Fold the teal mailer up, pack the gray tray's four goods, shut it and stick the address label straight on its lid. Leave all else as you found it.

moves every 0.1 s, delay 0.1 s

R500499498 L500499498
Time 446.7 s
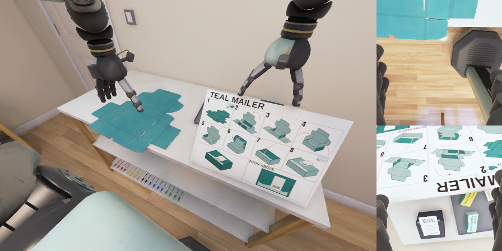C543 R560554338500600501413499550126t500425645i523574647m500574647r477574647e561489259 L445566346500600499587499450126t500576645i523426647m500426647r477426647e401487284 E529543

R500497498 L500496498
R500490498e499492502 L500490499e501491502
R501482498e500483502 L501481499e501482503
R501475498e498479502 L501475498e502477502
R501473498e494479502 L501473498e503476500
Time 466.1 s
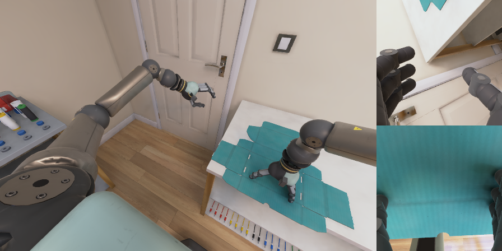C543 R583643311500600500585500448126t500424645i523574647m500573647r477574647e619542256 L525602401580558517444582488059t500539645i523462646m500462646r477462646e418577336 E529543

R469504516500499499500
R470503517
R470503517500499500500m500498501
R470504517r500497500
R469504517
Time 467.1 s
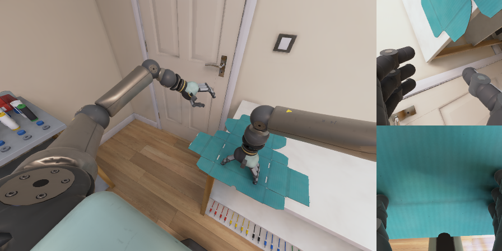C543 R558643326500600500586500449126t500425645i523573647m500574647r477572646e600544273 L525602401580557517444582488059t500539645i523462646m500462646r477462646e418577336 E529543

R500502499t500502500m500497500 L502502500501500499500t500498500i500502500m500502500r500502500
R502493498503500496500t500503502i500498501m500498501r500498501e496489501 L511517507502499494500i500501500m500501500r500501500
R504485498507501492500t500508503i500495501m500496501r500495501e495475499 L521532515503498489500t500492499i500504500m500504500r500504500
R505486497510501490500t500517505i500492502m500493502r500491502e494477499 L526539517504497486500t500497500i500502500m500502500r500502500
R505493496511501489500t500518504i500492502m500492502r500491502 L526540517504497485500t500496500i500505500m500505500r500505500
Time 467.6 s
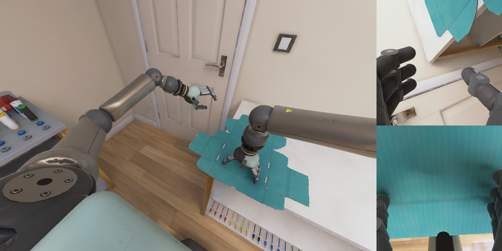C543 R558639326508599507586497448124t500429647i523570648m500571648r477569648e599537272 L531611406586548520453588489053t500535645i523464646m500464646r477464646e422587334 E529543

R505497496511502489500t500495498i500503499m500502499r500503499 L526540517504497485500t500498500i500505500m500505500r500505500
R506497497512502488500t500492496i500502498m500501498r500502498 L527541517504496486500t500496500
R506498497512502488500t500493496i500501498m500500498r500501498e483489507 L527541516504496487500t500496500i500505500m500505500r500505500
R505498497512502489500t500500497i500497499m500497499e476486509 L528542512504497488500t500495499i500502500m500502500r500502500
R504498497512502489500t500502498i500497499m500496499r500497499e474489510 L528541501503498492500t500488497i500506499m500506499r500506499
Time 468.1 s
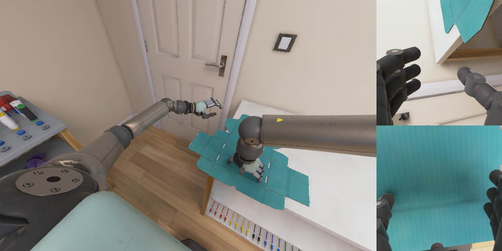C543 R561638325529592527582490444117t500432646i523567647m500566647r477566647e591531275 L546633415593523527478597494043t500531645i523470646m500470646r477470646e441601331 E529543

R505498497512502489500t500504499i500496500m500496500r500496500e470493511 L526537491501499496500t500499500i500501500m500501500r500501500
R505498497512502488500i500496500m500496500r500496500e464492512 L517523491t500495500i500503500m500503500r500503500
R505499498511502488500t500505500i500496500m500495500r500496500e459494512 L508507494t500505502i500499501m500499501r500499501
R504502497511502489500t500503500i500496500m500495500r500496500e461503512 L512499491
R504506498511502490500t500503500i500496500m500495500r500496500 L522498485
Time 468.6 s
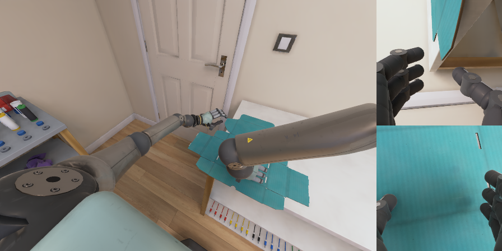C543 R564637325548576544578486439105t500437645i523561647m500560647r477560647e572528281 L555647413594517529484599495036t500527645i523473647m500473647r477473647e451605329 E529543

R504513498507501494500t500502500i500496500r500496500 L521489487t500502500
R502517499503500497500t500503500i500496500 L513480491501500501500
R501511499t500503500 L506472492506502501500
R501510497m500498500r500498500 L504469490511505502500
Rt500509501i500495500m500494500r500494500 L504466486518509503500
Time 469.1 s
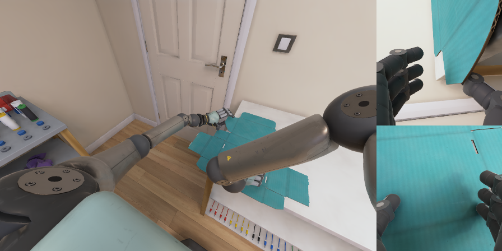C543 R565641326554567552576488436098t500441645i523556647m500556647r477557647e567533285 L563637408595516528483598501041t500531645i523472647m500472647r477472647e448605329 E529543

R501509497t500515502i500492501m500491501r500491501 L503464481523512504500
Rt500513502m500494501r500491501 L499465478525514504500t500498500
Rt500510501i500498500m500499500r500493501 L495467476525514503500
Rt500507501i500502500m500502500r500494501 L491471475525514502500t500496500
Rt500505501i500504500m500504500r500495501 L489475474524514501500e477481507
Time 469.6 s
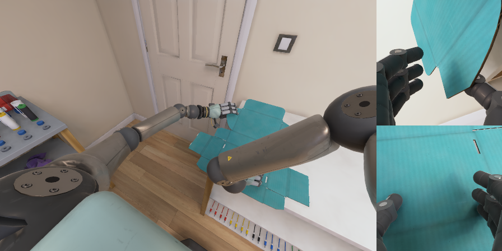C543 R565641326554567552576488436088t500443645i523549647m500550647r477558646e567533284 L562619397598514512482587546043t500532645i523472647m500472647r477472647e437597333 E529543

Rt500504501r500496501 L487478473524514501500t500495499
Rt500503500i500503499m500503499 L486480472525514501500t500497499i500499500m500499500r500499500
Rt500502500r500497500 L484483469525514500500t500497499
L482486468523513499500
Ri500502500m500502500r500498501 L488492479514509499500
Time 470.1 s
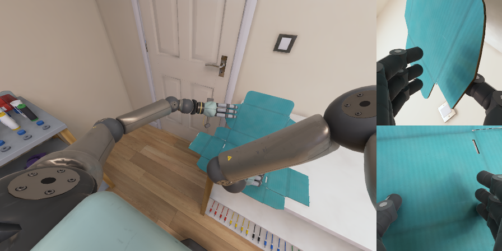C543 R565641326554567551576488436094t500442645i523554647m500553647r477557646e567533284 L553609382599513493499556583042t500531645i523471647m500471647r477471647e423588334 E529543

Rt500502501
Rr500499501
L502500499500500500500
hold
Rt500502500 L499499496502501500500t500499499i500498500m500498500r500498500
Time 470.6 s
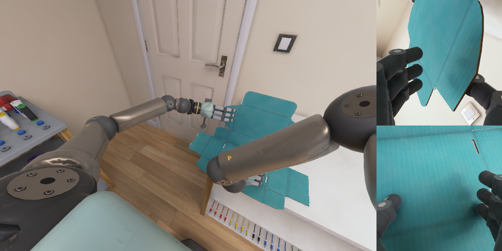C543 R566641326554567551576488436096t500442645i523555647m500555647r477556646e567533284 L551608378598513488504548587042t500531645i523471647m500471647r477471647e422587334 E529543

L491496483510505499500t500501500i500497500m500497500r500497500
L485494473516508498500t500500499i500499500m500499500r500499500
L497497491504502500500t500503500i500496500m500496500r500496500
L516502519486492502500t500500499i500499500m500499500r500499500
L526507532477487502500t500504500i500495500m500495500r500495500
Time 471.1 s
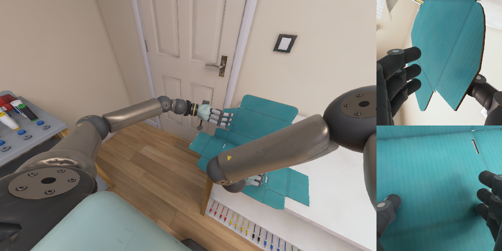C543 R566641326554567551576487436096t500442644i523555647m500555647r477556646e567533285 L549606374598513486507541591048t500534645i523468647m500468647r477468647e421587334 E529543

L525511533475486501500t500502500i500499500m500499500r500499500
Rt500502501 L522515531475486501500t500505500i500495500m500495500r500495500
L519518529475486500500t500503500i500498500m500498500r500498500
L518520529474486499500t500506500i500495500m500495500r500495500
R502506497497501500500 L517520527476487499500t500507500i500496500m500496500r500496500
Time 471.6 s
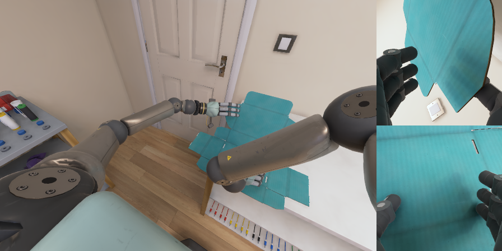C543 R566641326554567551576487436096t500441644i523555647m500555647r477556646e567533284 L561614391599513504487577563056t500538644i523464647m500464647r477464647e436595334 E529543

R508494495497505503500 L511512516486491500500
R516482493497511507500 L504504505495496500500t500505500
R525481492498519513500i500499500r500499500e535474484 Lt500501501
R531490489499525518500t500501500m500499500e540476480 L500497497t500498501
R535496489499528520500t500503500e549486477
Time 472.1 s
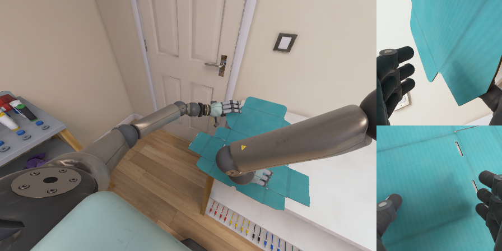C543 R573636322552576538562496422094t500443645i523555647m500555647r477555647e580524277 L564618397598513512482587546066t500545645i523461647m500461647r477461647e439597333 E529543

R535498490499528521500t500506500i500497500m500497500r500498500e555496473 Lt500496500
R537499490499528521500t500501500i500499500m500499500r500499500
R536499489499527520500t500504500i500498500m500497500r500498500
R535498489500528520500t500499500i500499500m500499500r500499500
R535498489500528520500
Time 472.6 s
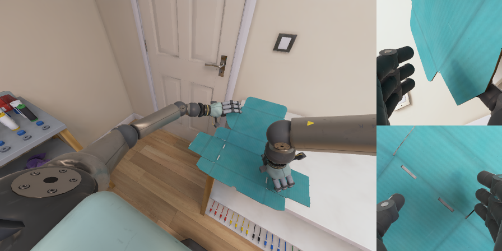C543 R592635316532594513512510401088t500447645i523553647m500553647r477554647e609524260 L564618397598514512482587546063t500541645i523461647m500461647r477461647e439597333 E529543

R536499489499527520500
R537500489499527521500r500499500
R536501489500527520500
R534504489500526519500
R522511492500517513500
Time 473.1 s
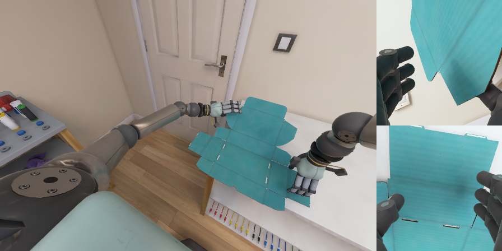C543 R611636311498600504458503409089t500446645i523553647m500553647r477553647e627532240 L564618397598514512482587546063t500541645i523461647m500461647r477461647e439597333 E529543

R508517496500507505500
R500520499
R499519500e500517507
R499513499500500500500e500514505 Lt500499499
Ri500497501e501512502
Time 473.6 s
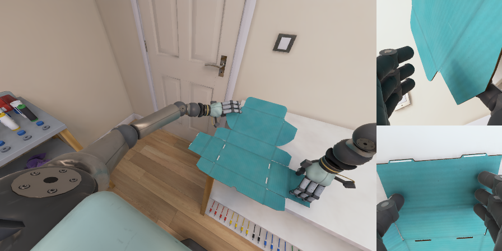C543 R616643310491600504449499414089t500446645i523555645m500553647r477553647e629539240 L564618397598513512482587546062t500541645i523461647m500461647r477461647e439598333 E529543

hold
Rt500501501i500497502
Ri500496502 Lt500501501
Rt500500501i500495503
hold
Ri500494503 L502500500
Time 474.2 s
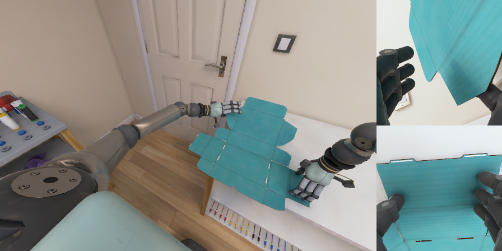C543 R616642310491600504449499414089t500446645i523555646m500553647r477553647e629539241 L564619397598514512482587546063t500541645i523461647m500461647r477461647e440598334 E529543

Ri500494503
Ri500493502
Ri500493502
R499513498i500492502
L497495493506503501500t500501500i500498500m500498500r500498500
L490488481515508502500
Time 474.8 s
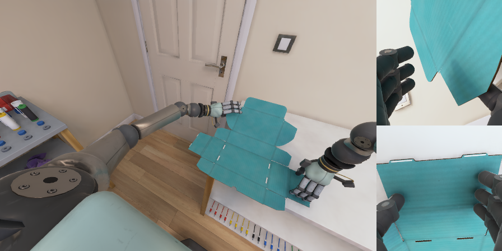C543 R616642311491600504449499414089t500446645i523555646m500553647r477553647e629539241 L564618396598514511483585550063t500542645i523461647m500461647r477461647e439597334 E529543

Ri500491502 L486483473522512502500t500502500i500498500m500498500r500498500
Ri500490502 L484481470525513502500
L484482470525513502500t500503500i500498500m500498500r500498500
L484484470524514503500t500502499
Ri500489502 L483489471523514502500t500503499i500498500m500498500r500498500
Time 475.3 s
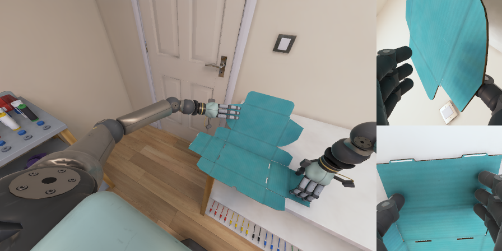C543 R616642311491600504449499414089t500446645i523555646m500553647r477553647e629539241 L555609381599516494496554584069t500545645i523458647m500458647r477458647e425589335 E529543

L481494472524515502500
Ri500488502 L480499473524515501500t500502500i500498500m500498500r500498500
L479499473524515501500t500501500
L479501473522516502500t500501500i500497500m500497500r500497500
Ri500487502 L480501474521517503500i500498500m500498500r500498500
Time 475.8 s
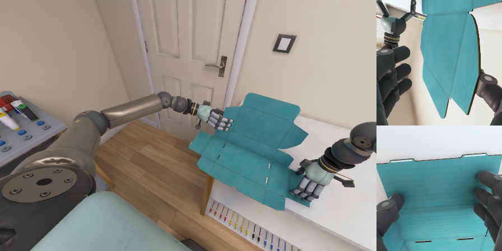C543 R616642311491600504449499414089t500446645i523554646m500553647r477553647e629539241 L544608366594525476522513597075t500549645i523456647m500456647r477456647e415580334 E529543

L480503477520518506500t500501500i500498500m500498500r500498500
Ri500486502 L481505481518520509500
L482505483516521511500i500498500m500498500r500498500
L484506483516521511500
Ri500486502 L486509486519520510500i500497500m500498500r500498500
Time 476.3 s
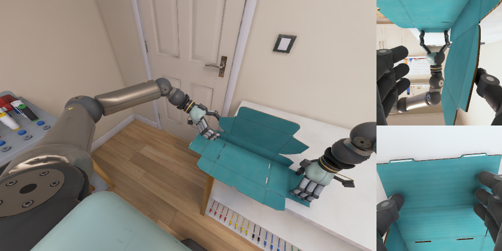C543 R616642310491600504449499414089t500446645i523554646m500553647r477553647e629539241 L532611355575549456556488582080t500551644i523454647m500454647r477454647e417566339 E529543

Ri500485502 L490513491524520507500i500498500m500498500r500498500
L493516496527520505500t500499501i500498500m500498500r500498500e513478507
L495519498529520504500
Ri500484502 L495520499530520504500t500500501i500498500m500498500r500498500
L496521498529520504500i500499500
